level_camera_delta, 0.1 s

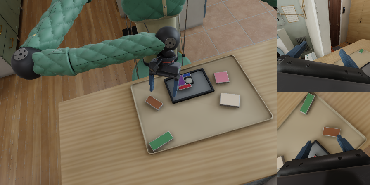R -30 761 484, -17 88 -45, -94 0 35, 84. L 465 464 572, -19 7 -98, -91 36 20, 110. Camera 831, -14 84 53, 99 17 0

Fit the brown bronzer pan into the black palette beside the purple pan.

R473503490500519500503 L500500500500500500500
